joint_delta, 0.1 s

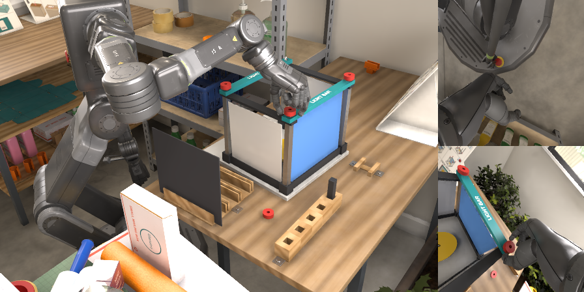R joints 66 94 -57 120 61 -78 63, 385 -485 1069, 2 -2 -100, 82 -57 3, 21, tips 15 22 124, 15 72 125, 7 43 74, -10 40 66, -22 39 59. L joints -2 15 -69 30 -25 -23 2, 55 308 389, 14 72 -68, -8 69 72, 27, tips 15 -17 124, 15 -76 126, 7 -44 74, -10 -40 66, -21 -39 59. Torso joints 335. Base. Camera -68 -1364 1629, 24 79 -56, 95 -32 -5

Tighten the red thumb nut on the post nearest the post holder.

R521547466471609643267497t500502499i500497499m500500500r500500500l500499499 L499506499513509494492499t500500500i500501500m500500500r500500499l500500500 T499 B500500500
